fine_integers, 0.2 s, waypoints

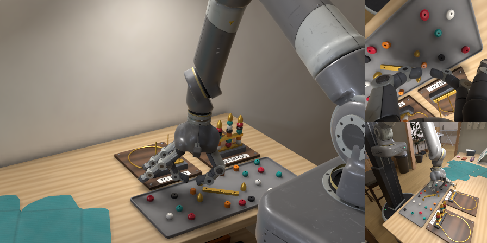R 596 -107 40, 4 4 -100, 71 71 6, 16, tips 0 -21 158, 30 125 157, 0 19 160, -30 125 157. Camera -307 724 782, 68 -60 -42, -65 -76 3
59580,-10728,4023,11943,28783,814,1628,0,-2092,15826,3034,12475,15698,0,1865,16009,-3034,12474,15699

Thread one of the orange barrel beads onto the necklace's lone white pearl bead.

59478,-10717,3852,11974,28786,811,1611,0,-2079,15830,3034,12481,15716,0,1875,16001,-3034,12479,15718
